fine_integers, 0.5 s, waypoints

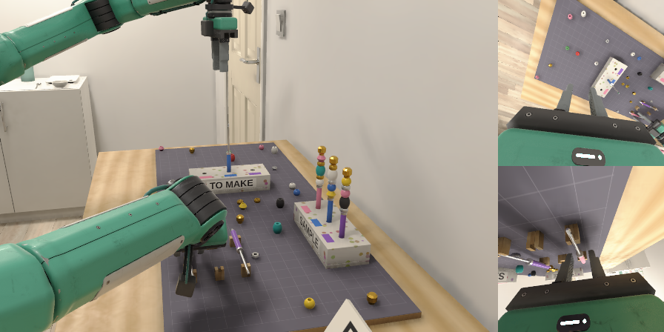R 531 -173 36, 0 71 -71, -100 -1 0, 30. L 658 295 286, 0 -1 -100, 29 -96 1, 32. Base. Camera 497 -869 450, 19 92 -35, 98 -20 0
53085,-17261,3623,-17695,17491,7311,3036,65850,29453,28649,30977,4643,-59,3174,0,0,0

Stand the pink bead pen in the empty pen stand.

53013,-17243,3342,-17837,17498,7309,36,65834,29431,28663,30975,4641,-58,3174,-4,2,-2
